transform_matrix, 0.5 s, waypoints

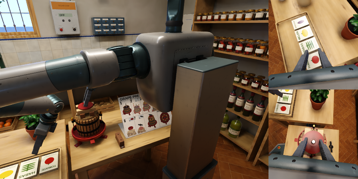R 535 266 1043, 7 37 -93, 98 -21 -1, 48. L 342 570 978, 19 42 -89, 92 -40 0, 40. Base. Camera -385 484 1528, 76 -51 -40, -56 -83 -1
right matrix: 0.200 0.977 0.074 0.535 0.904 -0.213 0.372 0.266 0.379 -0.008 -0.926 1.043; gripper: 0.048
left matrix: 0.356 0.915 0.189 0.342 0.811 -0.403 0.424 0.570 0.464 0.002 -0.886 0.978; gripper: 0.040
base: 0.000 0.000 0.000

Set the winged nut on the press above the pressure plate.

right matrix: 0.294 0.947 0.127 0.546 0.865 -0.320 0.386 0.205 0.407 -0.004 -0.914 1.087
left matrix: 0.412 0.889 0.200 0.413 0.804 -0.458 0.380 0.509 0.429 0.005 -0.903 0.978
